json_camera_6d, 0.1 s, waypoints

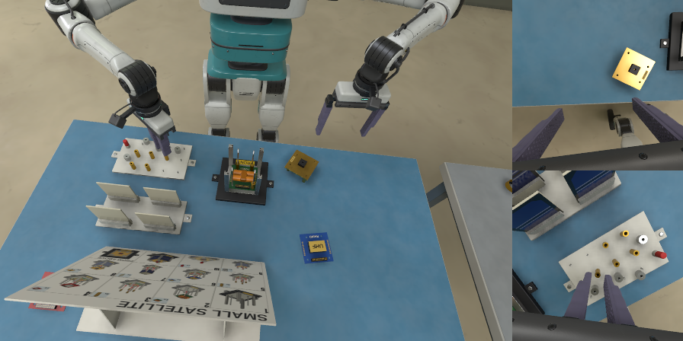R -277 -68 809, -8 51 86, -72 -62 30, 24. L 255 -120 813, -8 51 86, -100 -2 -8, 128. Base. Camera 1603, 8 -51 -86
{"right": {"position": [-0.277, -0.068, 0.809], "rotation": [-0.688, 0.593, -0.418, -0.721, -0.625, 0.301], "gripper": 0.024}, "left": {"position": [0.255, -0.120, 0.813], "rotation": [0.025, 0.861, -0.509, -0.996, -0.021, -0.084], "gripper": 0.128}, "base": [0.000, 0.000, 0.000]}

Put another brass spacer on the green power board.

{"right": {"position": [-0.279, -0.058, 0.825], "rotation": [-0.696, 0.586, -0.416, -0.713, -0.632, 0.303], "gripper": 0.024}, "left": {"position": [0.255, -0.120, 0.813], "rotation": [0.025, 0.861, -0.509, -0.996, -0.021, -0.083], "gripper": 0.128}, "base": [0.000, 0.000, -0.001]}
